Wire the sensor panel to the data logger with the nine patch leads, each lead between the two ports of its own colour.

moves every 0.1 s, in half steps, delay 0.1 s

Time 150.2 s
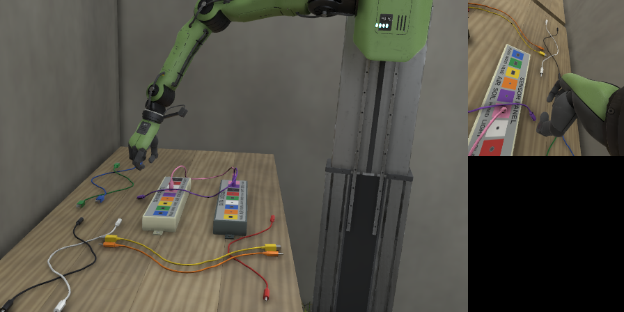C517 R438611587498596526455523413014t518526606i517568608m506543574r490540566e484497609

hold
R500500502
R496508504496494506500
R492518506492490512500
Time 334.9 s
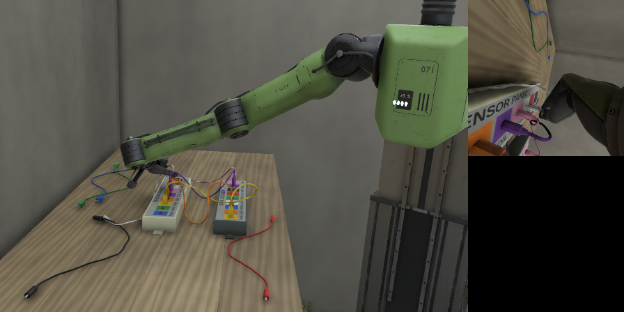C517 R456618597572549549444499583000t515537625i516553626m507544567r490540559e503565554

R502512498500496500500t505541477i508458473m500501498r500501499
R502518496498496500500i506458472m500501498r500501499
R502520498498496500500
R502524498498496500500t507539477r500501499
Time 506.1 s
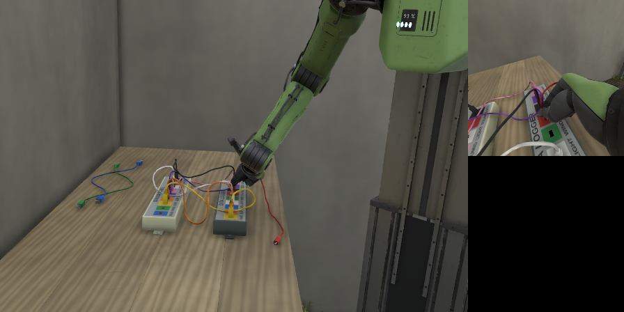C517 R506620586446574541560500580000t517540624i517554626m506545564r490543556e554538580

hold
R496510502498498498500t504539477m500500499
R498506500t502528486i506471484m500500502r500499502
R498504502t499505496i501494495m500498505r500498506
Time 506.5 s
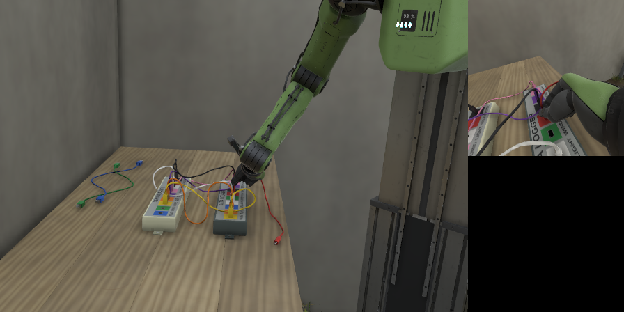C517 R506620586447574541560499580000t517540624i517554626m506545563r490543556e554538580

Rt498489500i499511499m500499507r500499507
Rt498487500i498514500r500500507
Rt498486501i498515501r500499505
Rt499492501i499507501m500500502
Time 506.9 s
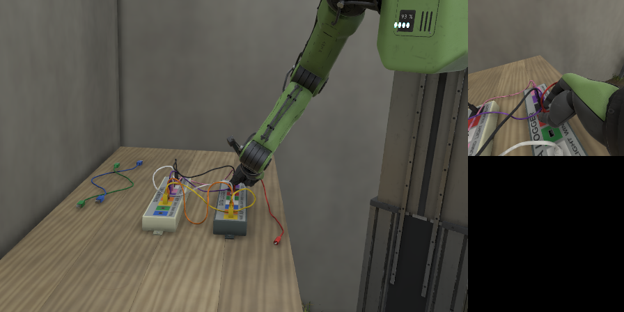C517 R505621586447574541560499580010t515529624i515565625m507544570r490541564e554538580

Rt500498500i500501500m500500502
R502498498t500501500i500498500m500500502
R506492496500498498500m500500502
R512478492502496498500t500501500m500500502
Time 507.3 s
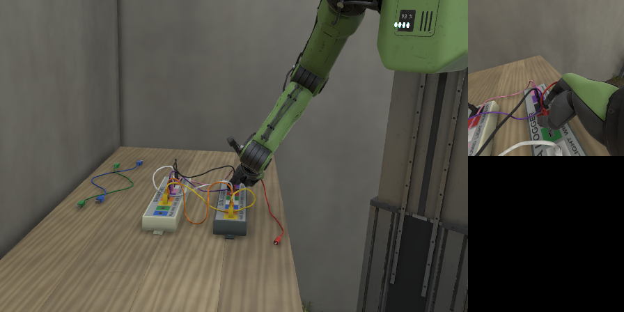C517 R506621586447574540560499580016t515525624i515568625m507543572r490540566e554538580

R516462490504494498500
R518442488506490496500
R518424486510488496500
R516412488512484496500
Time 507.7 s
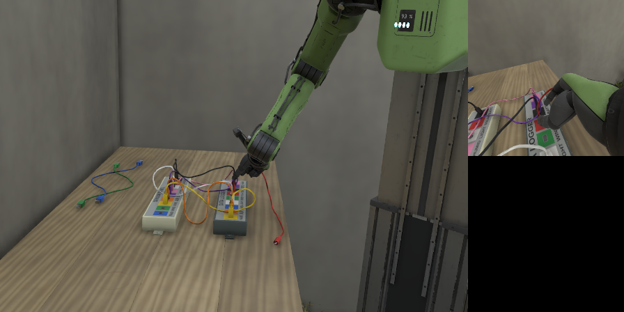C517 R509611583446575540555495583015t515526624i515567625m507543574r490540566e555533584

R512408492512480496500
R510424494510480494500
R508446496506484494500
R504472498
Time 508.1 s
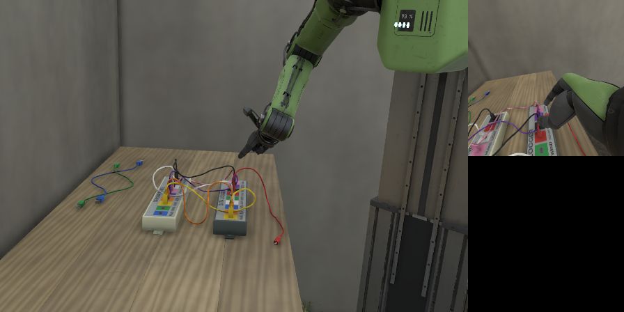C517 R512593581444574537543487590015t515526624i515567625m507543574r490540566e551521591

R500490500502498500500
R498496500
hold
hold
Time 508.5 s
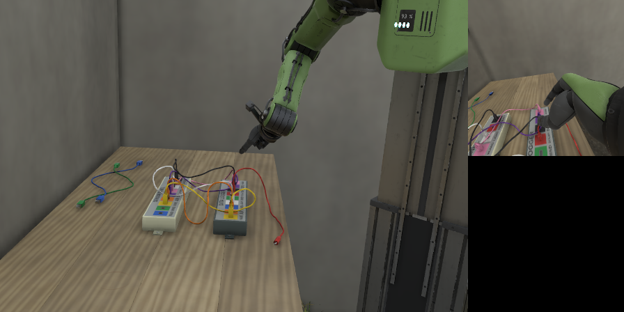C517 R512591581444574537540486590015t515526624i515567625m507543574r490540566e549518592

hold
Rt500499500i500502500
Rt500491502i499511502
Rt500478502i499525502
Rt500468499i500530499
Rt500472497i501525496
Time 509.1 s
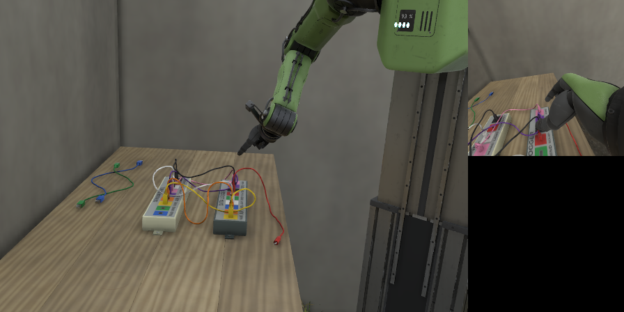C517 R512591581444574537541485590039t515511627i514587628m507543574r490540566e549518592

hold
hold
hold
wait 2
R496500490488492504500t500507501i500492501
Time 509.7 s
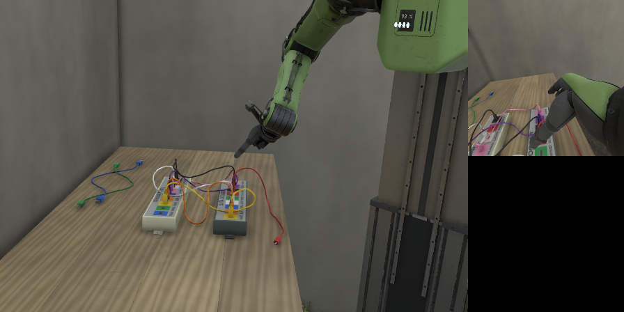C517 R512591581444574537541486590070t515488623i515604624m507543574r490540566e549518592

R484498476474484510500t500511501i500488501
R458492446466476514500t500513500i500488500
R431486419464472514500t500511496
R417476405470468514500t500511490i500491488
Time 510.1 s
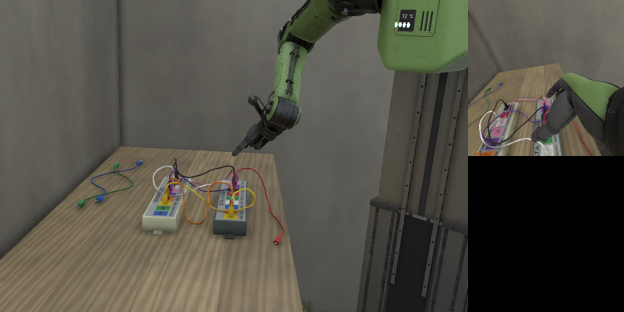C517 R507590575436574519531503595053t515499624i515591626m507543574r490540566e543511594

R413468403476464512500t501512483i501488482
R419462403482462510500t501510486i501490484
R429462401482462508500t501512492i501491493
R451474398472470504500t501511498i501490499
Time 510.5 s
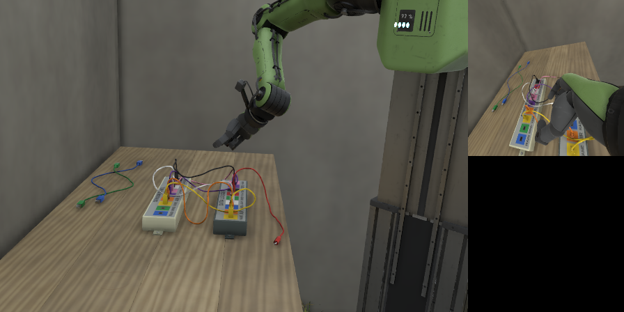C517 R489583553429569487504523597031t516515609i516578609m507543574r490540566e523502588

R473490402464480500500t501505499i501495500
R501508428454500494500i500496500
R524524456448518490500i500498500
R530528464446528488500t499500500
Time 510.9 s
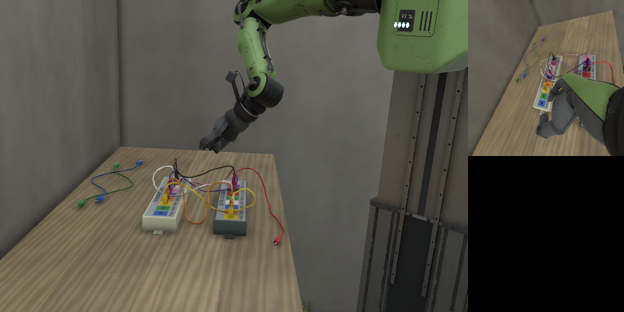C517 R483581532431561461492547588018t517523606i517570608m507543574r490540566e513497583

R526528458444528488500t500502500
R518526450444522486500t500505499i501494498m500500499r500500499
R508524446444518482500t500503500i500500499m499500500r500500501
R500522448448512478500t501504499i501496498m500500499r500500499
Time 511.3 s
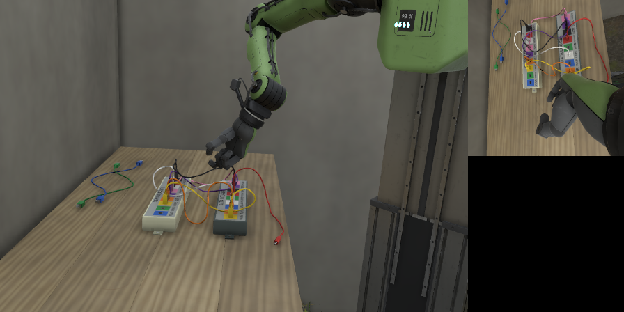C517 R488586522427548452512579560015t517525606i517566608m507543574r490540566e521504587

R498520454454506474500t500500501i499503501m500500501r500500501
R496518456458502470500
R494516460460504468500
R490516472462512468500t500499500i500501500
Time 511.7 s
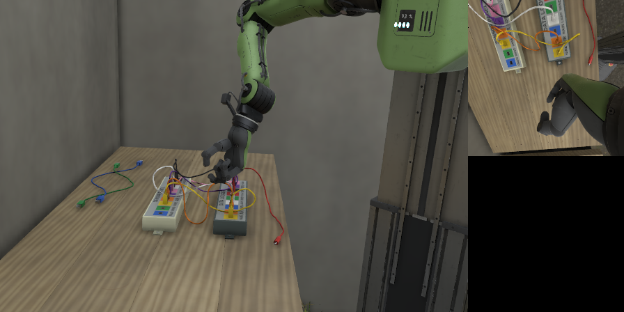C517 R487590511431541440531591527013t517527606i517567607m506543574r490540566e514498583

R490520486464520466500
R498528510474516460500
R506532528484510454500
R506524526484512450500
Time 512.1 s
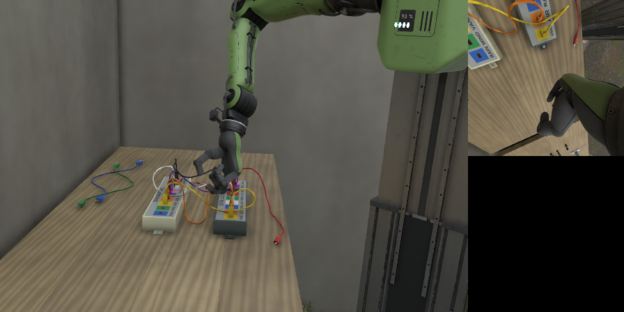C517 R486595509435543437556583499014t517526606i517568607m506543574r490540566e510495580

R506512514480518448500
R510500510478522448500
R514492512478522446500
R516486514480520444500
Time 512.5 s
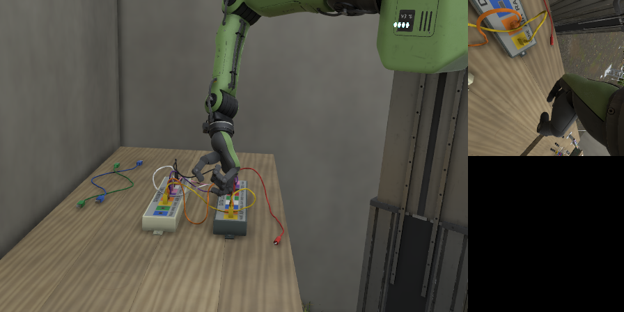C517 R487599513446556437581555480014t517526606i517568607m506543574r490540566e505492577

R516478516482518442500
R516472518484516440500
R516466524488514440500
R512462534492512442500
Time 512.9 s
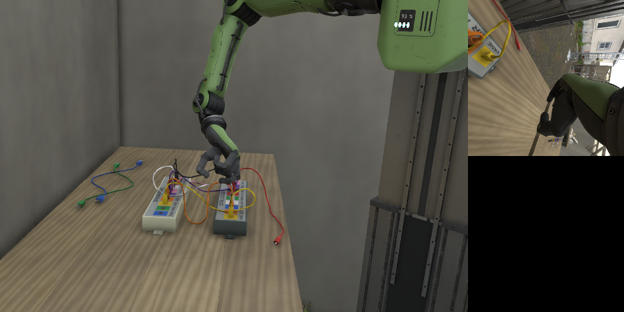C517 R492595517464567435592513462014t517526606i517568607m506543574r490540566e506492577

R504460546496512442500
R495462568500514446500
R493468584502520452500
R517494588500528462500
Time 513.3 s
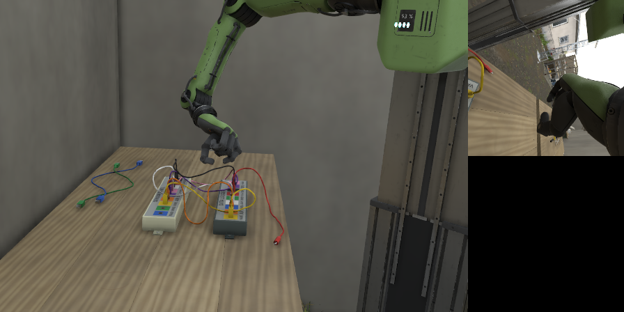C517 R493587527488575435584472453014t517526606i517568607m506543574r490540566e506492578

R547518580496536474500
R555524566494534482500
R544516546496524486500
R524508522498512492500
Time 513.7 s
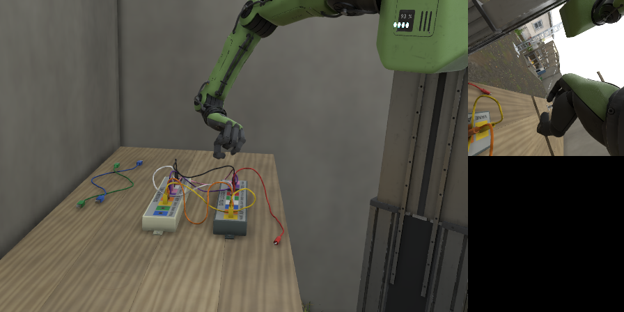C517 R500589545490575435563454437014t517526606i517568607m506543574r490540566e519500587

R506504504
hold
hold
hold
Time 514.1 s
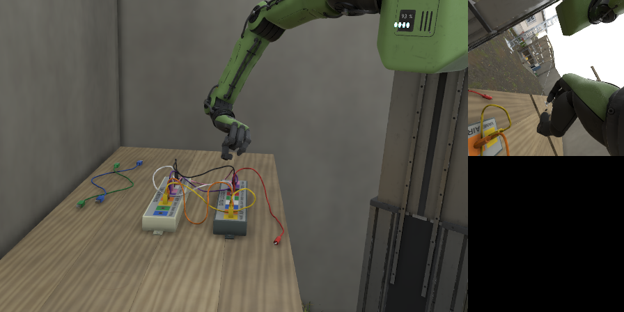C517 R503590547489575435557451434014t517526606i517568607m506543574r490540566e523501589

B497500505
B492500512
B485500522
B479499531
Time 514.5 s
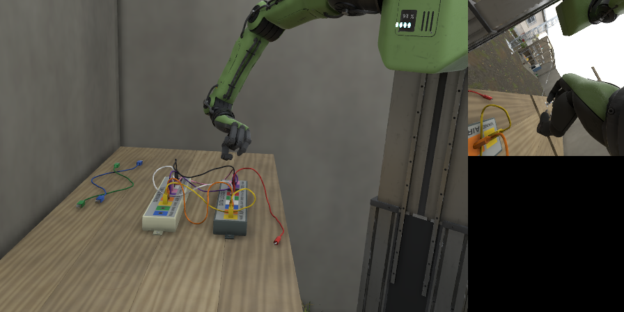C517 R503590547490575435559451435014t517526606i517568607m506543574r490540566e523501588

B474499539
R502500500 B469499545
B464498552
B460498561
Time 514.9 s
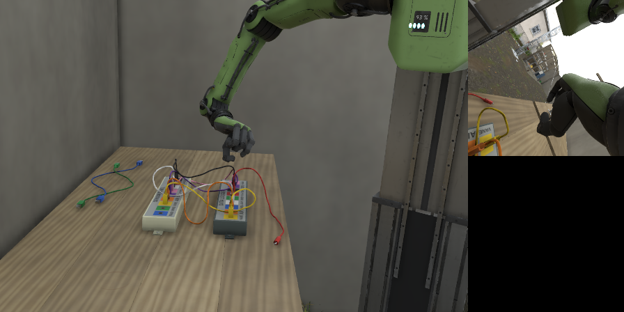C517 R506590543498575434565451442014t517526606i517568607m506543574r490540566e520501587

B456497566
B453497570
R500500500 B450496574
B448496576
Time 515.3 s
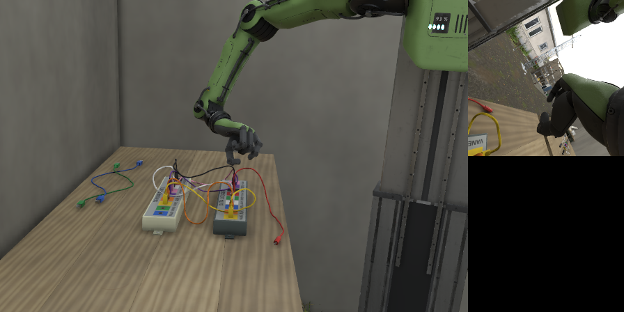C517 R511590537511575435576451456014t517526606i517568607m506543574r490540566e516501583

R500500500 B446496578
B445496579
B446496580
B447496580
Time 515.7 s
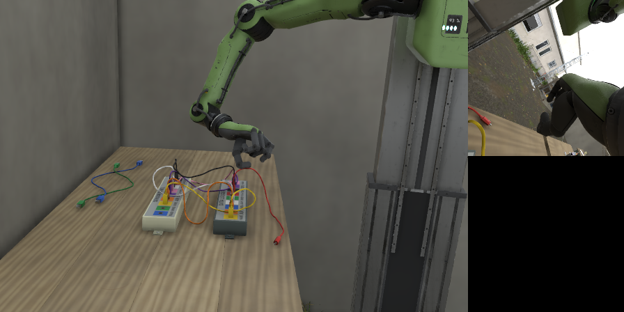C517 R519590532526575439584451476014t517526606i517568607m506543574r490540566e513501578

B447496578
B449496575
B451496571
B454496567
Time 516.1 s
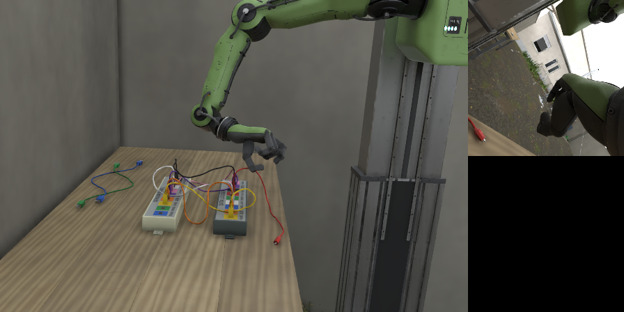C517 R528590529540575448587451497014t517526606i517568607m506543574r490540566e511501572

B458497560
B463497554
B467498547
R500500498 B472498540
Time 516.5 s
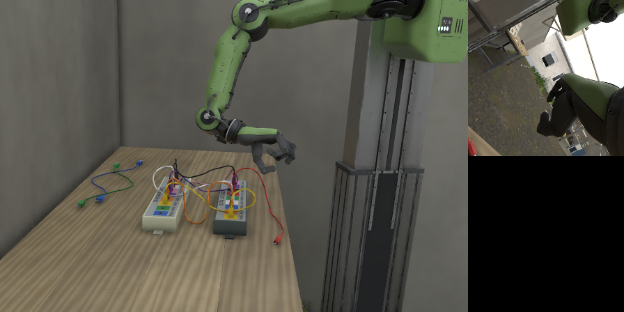C517 R535590528549575456586451514014t517526606i517568607m506543574r490540566e511501567

B477498532
R500500500 B483499525
B489499515
R498500500 B495499508
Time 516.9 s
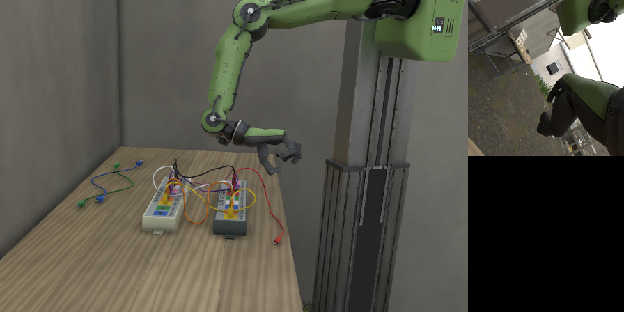C517 R539590529554575462584451523014t517526606i517568607m506543574r490540566e511501564

hold
hold
hold
R502500500
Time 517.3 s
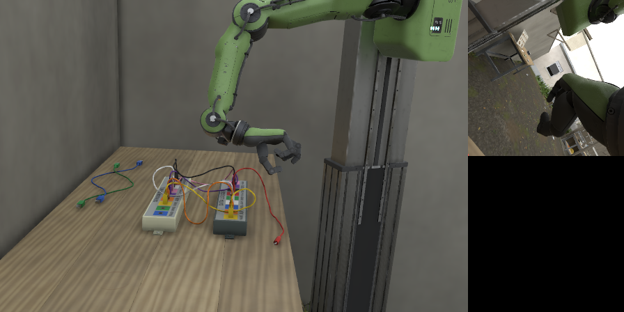C517 R539590529554575462584451523014t517526606i517568607m506543574r490540566e510501565

hold
hold
hold
R502500506512504496500 B500500500
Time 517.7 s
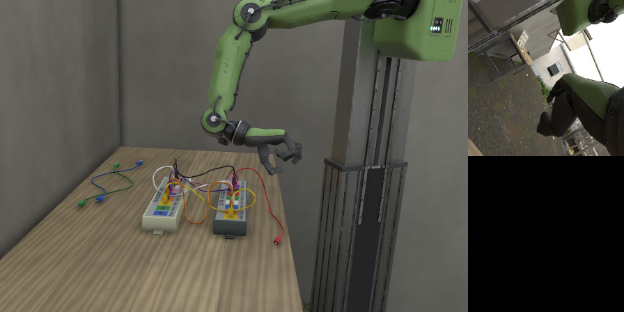C517 R539590529554575462584451524014t517526606i517568607m506543574r490540566e511501564

R502504514522510496500
R502528514522520506500
R502556512518528518500
R502566508512528526500
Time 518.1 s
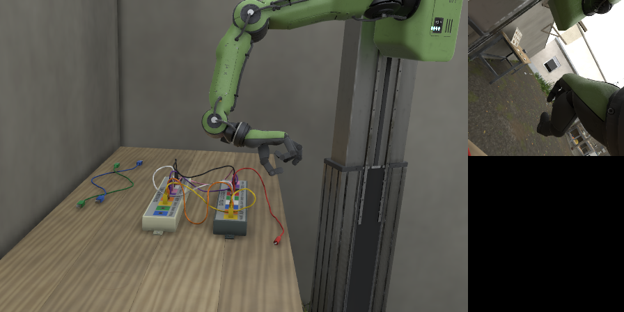C517 R539593531551579467586449511014t517526606i517568607m506543574r490540566e511502566

R502564504508524530500
R500558500506520528500
R500548500504518526500
R500536500502512520500
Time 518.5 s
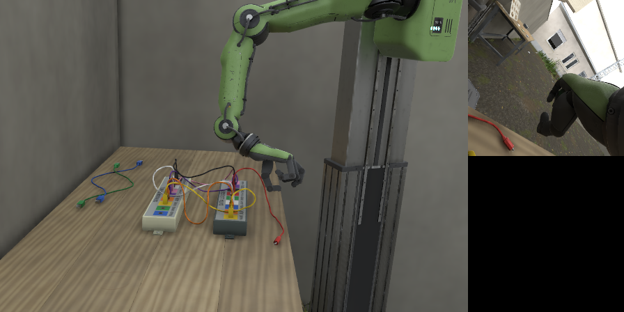C517 R539607532528590466594467490014t517526606i517568607m506543574r490540566e511505573

R500524500502508514500
R500512500502504508500
hold
hold
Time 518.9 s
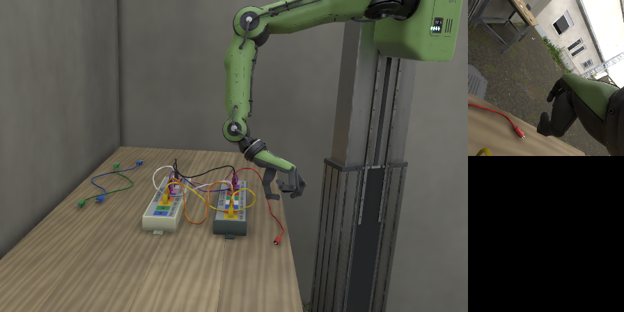C517 R538613532515593466596478483014t517526606i517568607m506543574r490540566e512506575

R500506496490498502500
R500512494478496506500
R498518494472494512500
R496524492470496516500
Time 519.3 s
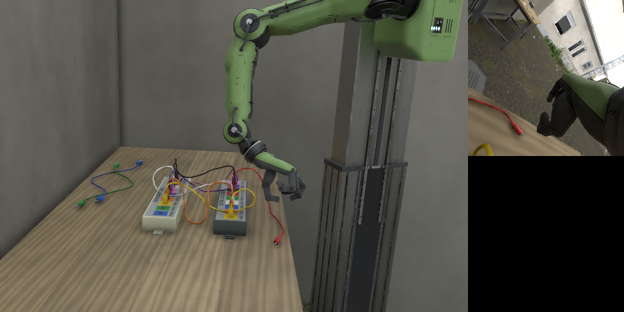C517 R538614531513590460597479486014t517526606i517568607m506543574r490540566e512508577

R496532490470500518500
R496542488472506520500
R496556490478516520500
R496568492484524518500
